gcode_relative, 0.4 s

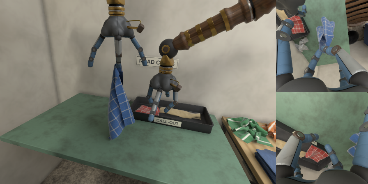R 580 -163 169, 0 1 -100, 17 99 0, 36, tips 0 -28 179, 146 0 158, 0 27 179, -146 0 157. L 515 36 380, 11 0 -99, -89 -44 -10, 0, tips 0 9 179, 116 0 177, 1 -11 179, -116 0 177. Base. Camera -42 -196 485, 90 22 -36, 26 -96 6

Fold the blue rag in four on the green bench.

T1 G91 G1 X-0.3 Y1.0 Z0.4 A0.0 B0.0 C0.0 S36.1
T2 G91 G1 X-0.6 Y43.1 Z-44.7 A-0.1 B3.5 C1.6 S0.0
